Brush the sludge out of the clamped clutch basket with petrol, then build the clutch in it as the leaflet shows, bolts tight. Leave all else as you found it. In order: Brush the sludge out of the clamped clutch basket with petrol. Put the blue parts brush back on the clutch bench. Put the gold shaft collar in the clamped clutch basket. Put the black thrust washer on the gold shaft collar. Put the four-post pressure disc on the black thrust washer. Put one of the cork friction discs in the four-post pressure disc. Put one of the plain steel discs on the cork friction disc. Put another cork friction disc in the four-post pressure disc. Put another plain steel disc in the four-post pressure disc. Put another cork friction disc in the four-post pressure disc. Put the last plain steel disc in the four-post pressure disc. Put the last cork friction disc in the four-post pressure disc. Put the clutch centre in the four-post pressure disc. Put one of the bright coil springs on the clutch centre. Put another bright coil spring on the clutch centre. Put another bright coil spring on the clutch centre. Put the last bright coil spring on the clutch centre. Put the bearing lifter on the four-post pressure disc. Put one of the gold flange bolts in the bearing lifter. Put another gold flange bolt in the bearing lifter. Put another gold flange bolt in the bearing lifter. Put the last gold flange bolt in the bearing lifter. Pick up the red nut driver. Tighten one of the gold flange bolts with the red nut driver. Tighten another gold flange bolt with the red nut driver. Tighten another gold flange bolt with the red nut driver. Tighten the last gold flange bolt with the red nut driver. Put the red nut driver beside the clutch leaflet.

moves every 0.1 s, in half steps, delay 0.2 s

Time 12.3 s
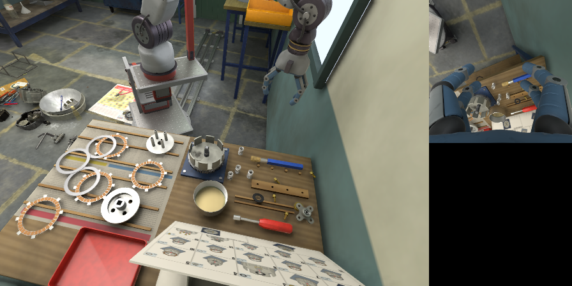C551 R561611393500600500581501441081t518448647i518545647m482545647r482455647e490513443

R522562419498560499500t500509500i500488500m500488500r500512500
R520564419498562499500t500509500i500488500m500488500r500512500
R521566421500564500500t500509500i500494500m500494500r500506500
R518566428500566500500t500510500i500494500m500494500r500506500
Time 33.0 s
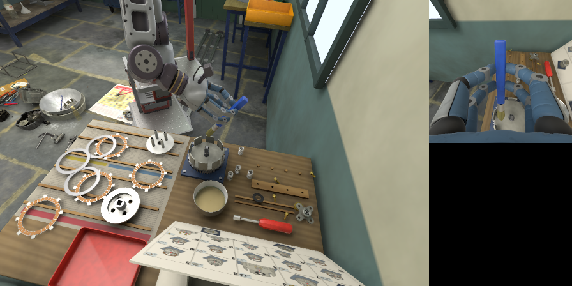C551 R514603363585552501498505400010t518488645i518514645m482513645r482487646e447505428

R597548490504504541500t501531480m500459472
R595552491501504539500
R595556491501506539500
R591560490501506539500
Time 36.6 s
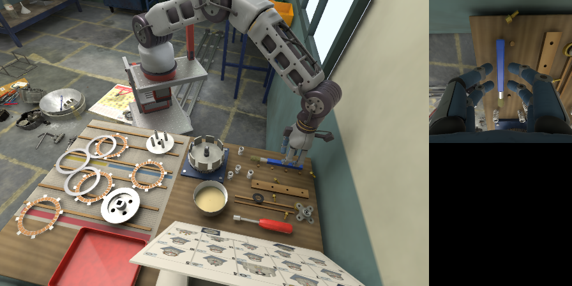C551 R571646356500600500484500401026t519480646i518521646m482520646r482480647e506548415

Rt500492503i500507503m500509503r500492503
Rt500476505i500524505m500525505r500475505
Rt500460503i500542503m500542503r500458503
Rt500460499i500545498m500545498r500455498
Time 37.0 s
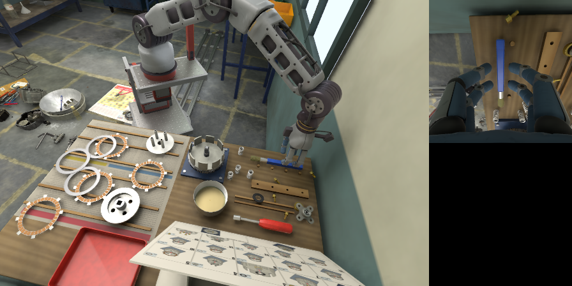C551 R571646356500600500484500401029t519478647i518522647m482522647r482478647e506549415

Rt500469495i500532495r500468495
hold
Rm500506498
hold
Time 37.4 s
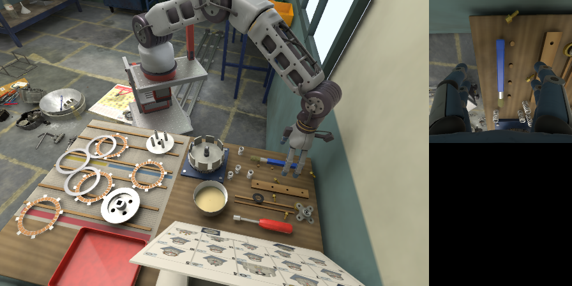C551 R571646356500600500484500401124t519430648i518570648m482571648r482429648e506549415

hold
R485490513499502498500t499505500i500499500m500499500r500501500
R468478526498504494500t499510500i500495500m500495500r500505500
R443468533495510485500t500512500i500492500m500492500r500508500
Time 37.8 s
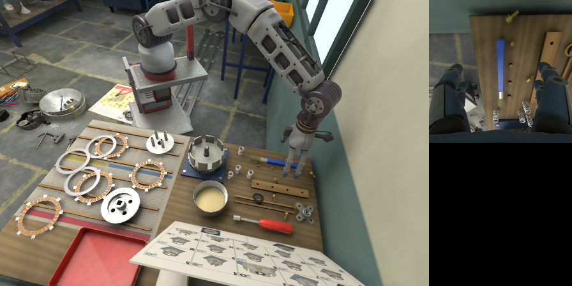C551 R570646356501600500484500401126t519426647i518574647m482574647r482426647e506549415

R426472526493518475500t500510500i500490500m500490500r500510500
R441480478492522465500t500507499i500489499m500490499r500510499
R476496424491524463500t500505499i500489499m500490499r500510499
R503506397494522466500t500504500i500489500m500490500r500510500
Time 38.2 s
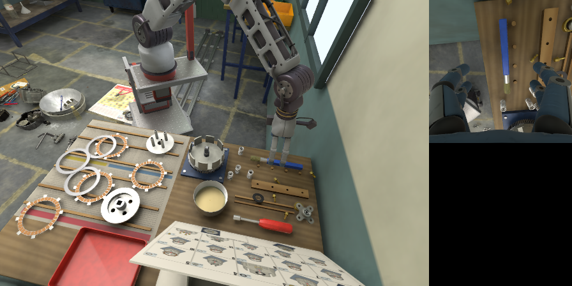C551 R558640361515599495474499403108t518440647i518564647m482564647r482436647e495531421

R524508397496518472500t500505500i500490500m500490500r500510500
R537516399497514476500t500506500i500489500m500489500r500511500
R545516404496510478500t500507500i500488496m500489497r500511497
R547518405496510480500t500507500i500488491m500489493r500512493
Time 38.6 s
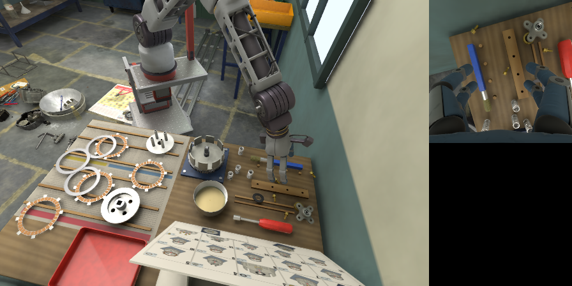C551 R561641340536592487460503408089t518446646i518551647m482552647r482448647e489533413

R553520409499510482500t500508500i500489488m500489489r500511489
R558522414499508484500t500508496i500490487m500489486r500511486
R560522422499506488500t500508493i500490492m500490490r500510490
R548520442499504490500t500508490i500490496m500490495r500510495
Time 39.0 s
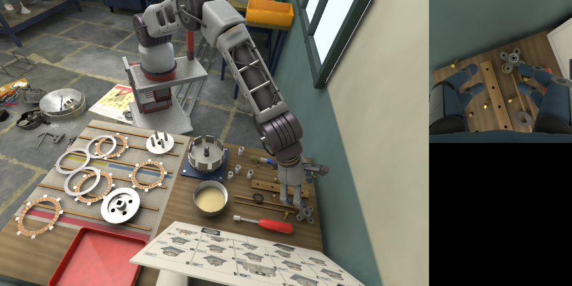C551 R572645319547586483454508412065t518455646i518535637m482537638r482464638e492550402

R533516463t500509488i500497499m500497499r500503499
R517508480499502496500t500510491i500496500m500496500r500504500
R508506493t500509495i500497500m500496500r500504500
Rt500507499
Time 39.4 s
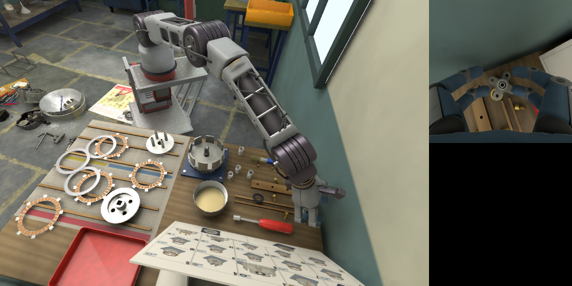C551 R581649308551584481452510413044t518467634i518526631m482527631r482473631e496571394

Ri500499499m500499499r500501499
Rt500501499i500491496m500491496r500509496
Rt500502499i500499500m500499500r500501500
Ri500501501r500499501
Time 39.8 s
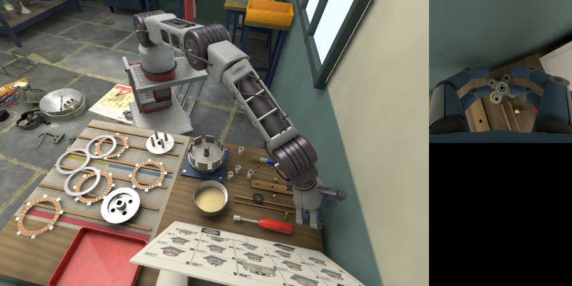C551 R581649307552583481452510413034t518474631i518524631m482524631r482476631e496573394

hold
hold
R502512499500494500500m500501500
R504524499500490500500
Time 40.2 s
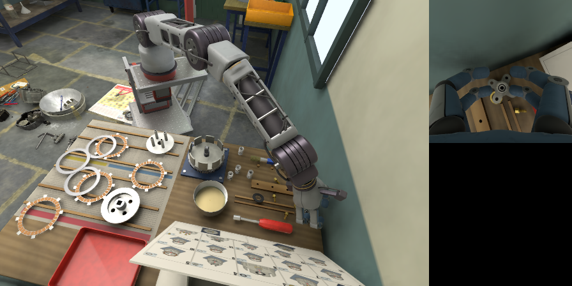C551 R581649307552583481452510413031t518476630i518523631m482523631r482477631e496573394

R502532499
R502526501
R500516500
hold
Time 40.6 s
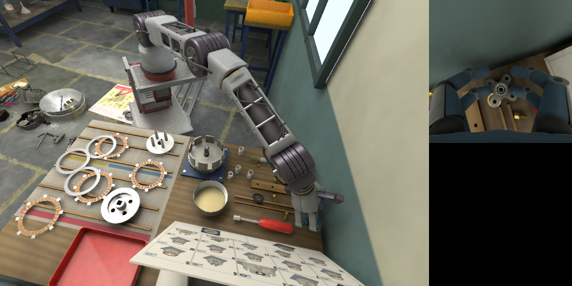C551 R582653307553583483455510411031t518476630i518523631m482523631r482476631e497578393

R500500500
hold
Rt500502500i500498500m500498500r500502500
Rt500505500i500495500m500495500r500505500
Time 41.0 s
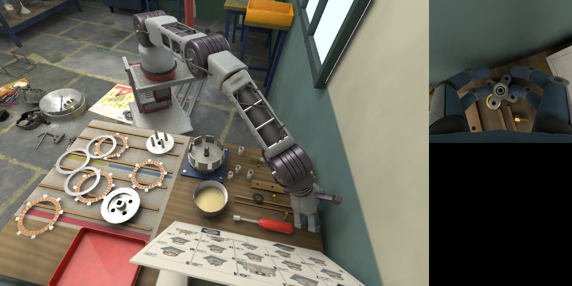C551 R582655307553583483455510411031t518476630i518523631m482523631r482476631e497579393

Rr500505500
Rt500504500i500495500m500495500r500505500
Ri500496500m500500499r500500499
Rt500502500m500500499r500500499
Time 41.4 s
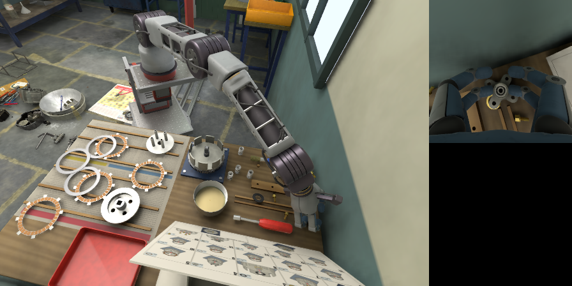C551 R582655307553583483455510411023t518481630i518519631m482520631r482480631e497580393

Rt500503500
Rt500499500i500498499m500495499r500505499
Rt500502498i500494497m500491497r500509497
Rt500504496i500489494m500487494r500513494
Rt500505496m500487493r500513493
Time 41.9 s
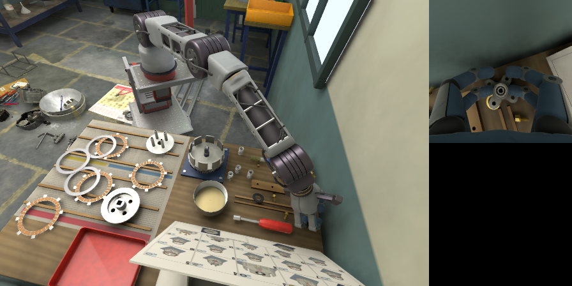C551 R582655307553583483455510411016t518484630i518516631m482520630r482480631e497580393

Rt500503498m500487494
R500496500t500501500i500498499r500513494
R500484500
R500472500i500500501m500488495
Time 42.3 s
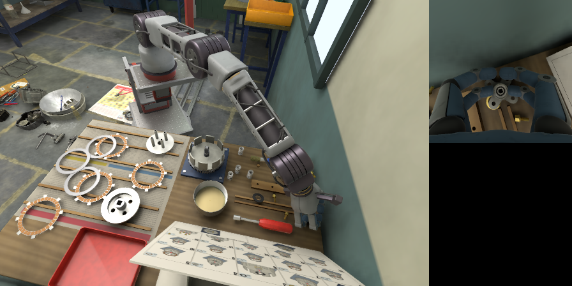C551 R582655307553583483455510411003t518487626i518506625m482518630r482481630e497580393

R500478500t500497504i500510506m500497501r500504501
Rm500496501
Rr500505500
Rm500494499r500506499
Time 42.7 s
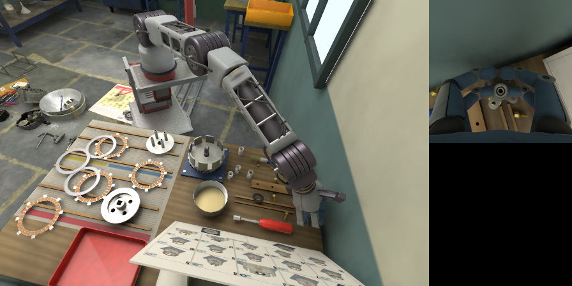C551 R582651307553583483455510411004t518487628i518507626m482519630r482481631e496577393

R499498498498498499500m500493498r500507498
R495488491495498497500r500508497
R491482478490498495500m500492497
R488492460483498491500m500491496r500509496
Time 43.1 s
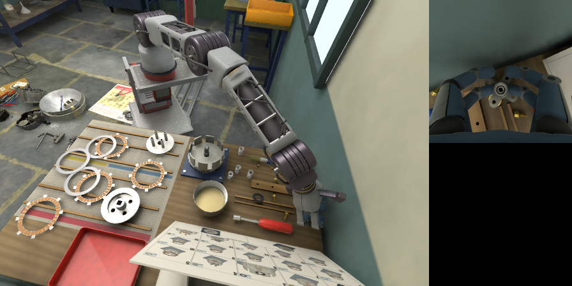C551 R582651307553583483456510411015t518484631i518515631m482519633r482481633e496577393

R485508448480498487500
R485520456483498491500m500490495r500510495
R491526476488498493500
R497526490m500489495r500511494
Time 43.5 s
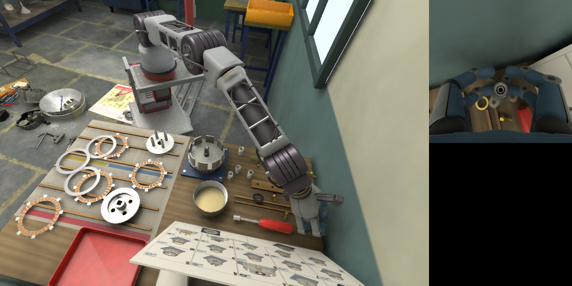C551 R580650299559577475458503409015t518484631i518515631m482519633r482481633e494577391

R499524496m500489495r500511494
Rm500489494r500512493
R500504500m500488494
R500500500m500488493r500512493
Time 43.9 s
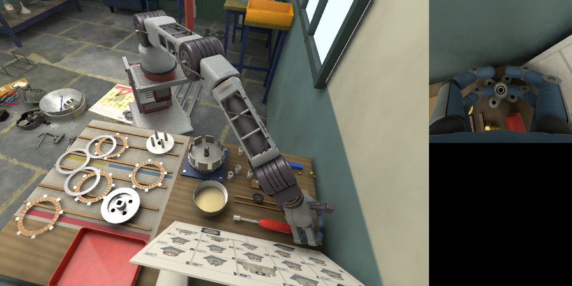C551 R579655296561574472459499409015t518484631i518515631m482519632r482481632e493580390

Rm500487493r500513493
Rt500499500i500501500m500488493r500512493
Rt500496500i500505500m500491494r500509494
Rt500492500i500508500m500495494r500505494
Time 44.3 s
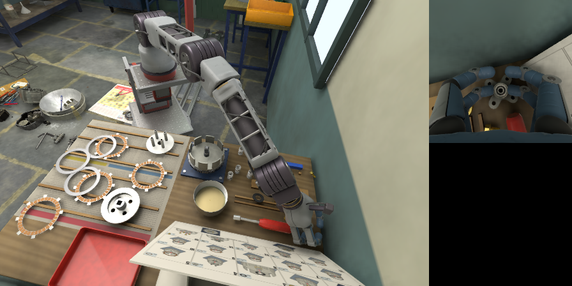C551 R579656296561574472459499409015t518484631i518515631m482518631r482482631e493581390

Rm500496495r500504494
Rm500497496r500503495
Rm500498497r500503497
Rr500502499
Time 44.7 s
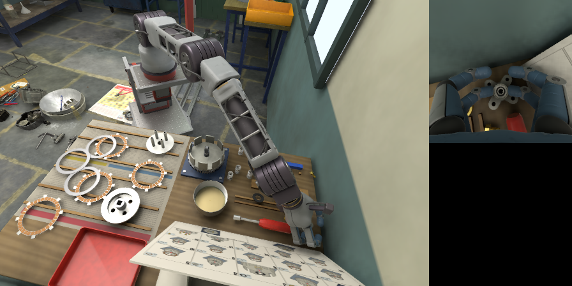C551 R579656296561574472459499409028t518478631i518521631m482519629r482481629e493581390

Rm500499499r500501500
Rm500499501
Rm500500501r500500501
Rm500501502r500500501
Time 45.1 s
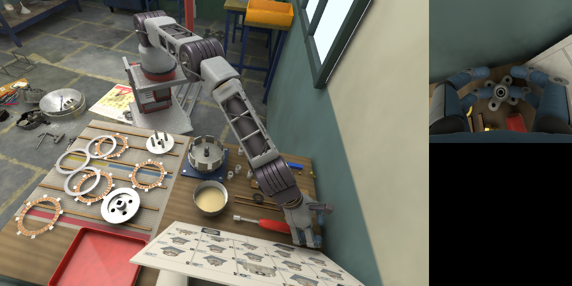C551 R579656296561574472459499409031t518476631i518523631m482520627r482480627e493581390

Rr500499502
Rm500501502
Rm500502501r500498501
Rm500502501r500498501
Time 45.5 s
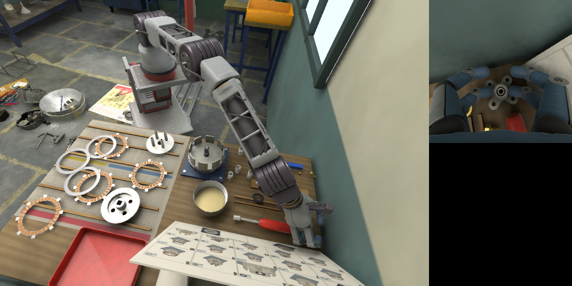C551 R579656296561574471459499409031t518476631i518523631m482521629r482479629e493581390

Rr500498501
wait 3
R500474506502502506500t500499500i500502500m500502500r500498500
R501452516508504512500
R503458553517508528500
R503488580525512543500
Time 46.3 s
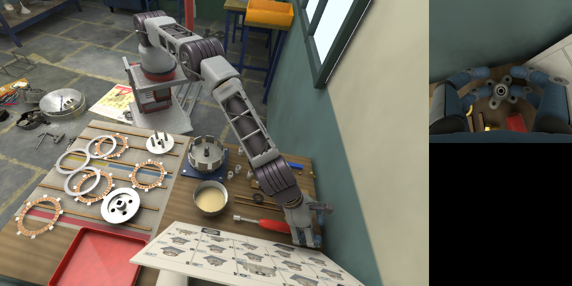C551 R579654296560575472458499409031t518476631i518523631m482523630r482477631e493579390

R501506573523512541500
R496524545515508531500
R499524523507504517500
R500510508504502507500
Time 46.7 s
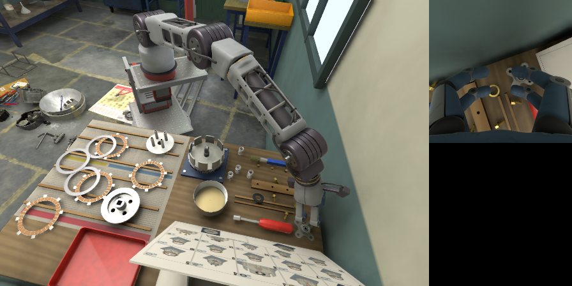C551 R578649310538590480452501412034t518475631i518525631m482525631r482475631e499574396

hold
R501502502
hold
hold
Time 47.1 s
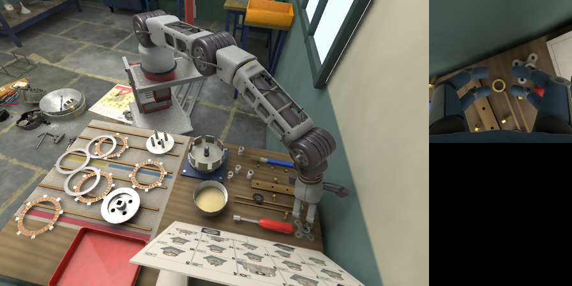C551 R578653312530594483450500413034t518475631i518525631m482525631r482475631e502579396

hold
R503512503
R506522505
R504526505499500502500
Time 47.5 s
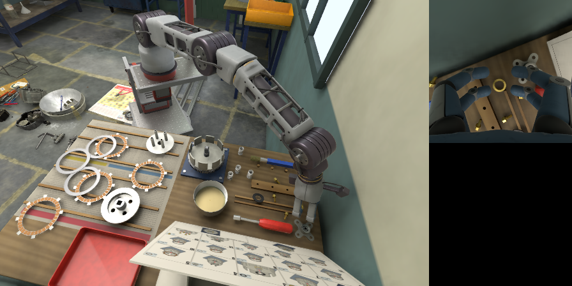C551 R578653313530594483450500413034t518475631i518525631m482525631r482475631e502579397

R501522502
R500514500500500500500
hold
hold
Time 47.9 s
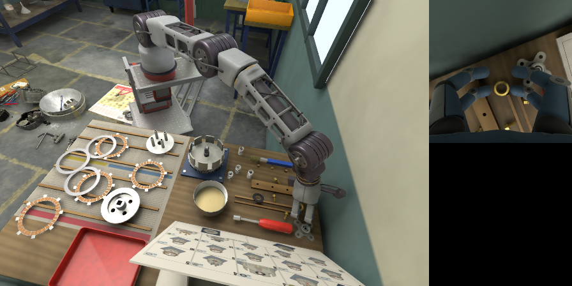C551 R579657314529594482450499413034t518475631i518525631m482525631r482475631e503581397

hold
Rt500505500i500496500m500497500r500503501
Rt500506500i500493500m500493500r500506501
Ri500495500m500490500r500510501
Rt500503500i500495500m500495500r500505500
Ri500495500m500499500r500501500
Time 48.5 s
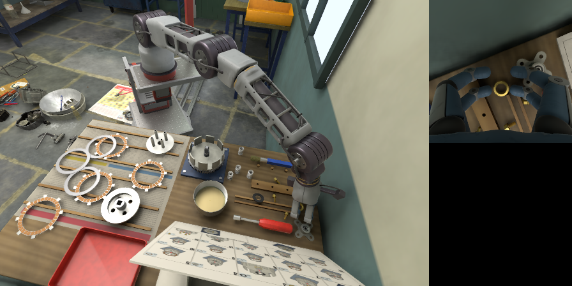C551 R578658313529594483450500413030t518478631i518524631m482524631r482477630e502581397

Rt500502500i500495500m500500499r500500499
Rt500503499
Rt500499499i500499499m500498499r500502499
Rt500501498i500497498m500495498r500506498
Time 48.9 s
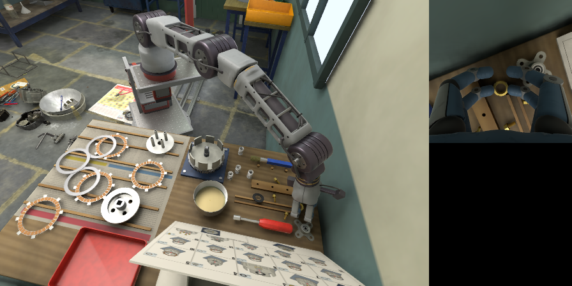C551 R578658313529594483450500413018t518482631i518516631m482519631r482480631e502581397

Ri500496498m500494498r500507498
Ri500496498
Rm500493497r500507497
Rt500501500i500498499m500492497r500507497
Rt500502499i500498498m500491496r500508496
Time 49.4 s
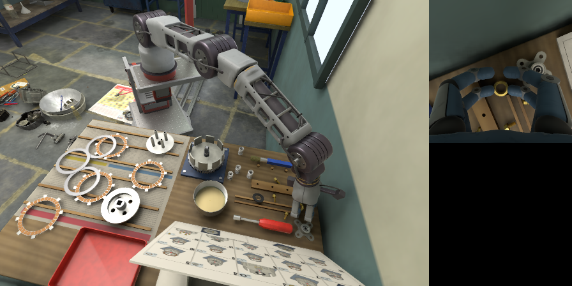C551 R578658313529594483450500413013t518484629i518512629m482520631r482481631e502581397

Rt500502499i500497499m500490496r500509496
Rt500502499i500497498r500510495
Rt500502499i500497499m500489495r500511495
Rt500502499m500488494r500512494
Rt500502499i500497499m500487494r500513494
Rm500486493r500513493
R500494500t500501500i500498499r500514493
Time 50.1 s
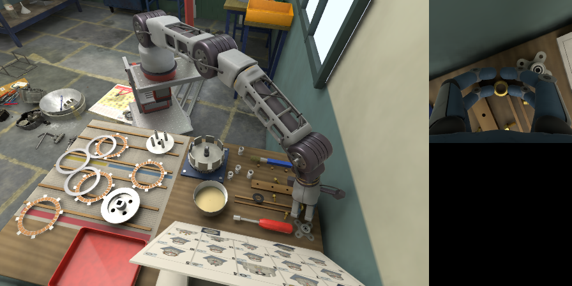C551 R578658313529594483450500413005t518487628i518507626m482520631r482481631e502581397

R500478500
R502472499
Rm500487494r500513494
Ri500501500r500512494
Rt500497503i500510505m500495500r500505500
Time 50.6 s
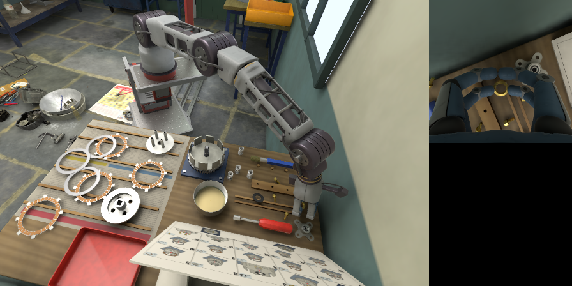C551 R579654313529594483450500413000t518488627i518505625m482520631r482481631e502579397

Rm500494500r500506500
R491490505m500493499r500507499
R474474512t500499501m500492498r500507498
R454458522m500491498r500508497
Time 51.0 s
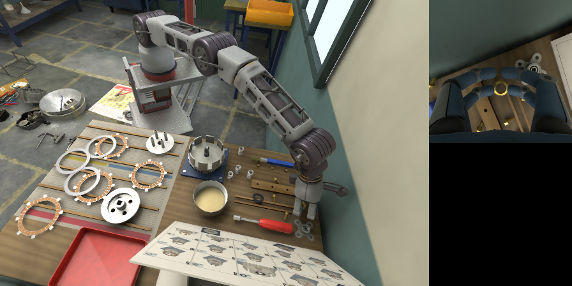C551 R579654313529594483450500413009t518486629i518511629m482519632r482481632e502579397

R433458534m500491497
R417458543501500502500m500490496r500510496
R409460545m500490495r500510495
R408466548m500489494r500511494
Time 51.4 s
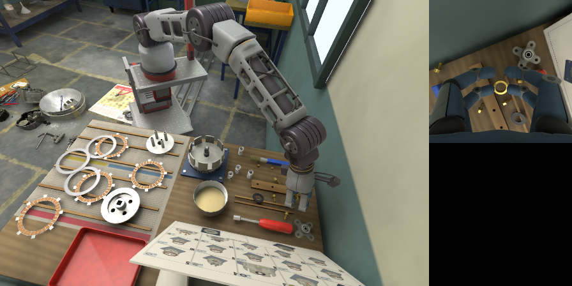C551 R569647318530594482450500413013t518485630i518514630m482518633r482481633e497558400

R406468549m500488493r500512493
R406470549r500513493
R406472549503500503500m500487492
R406474549m500486491r500514492
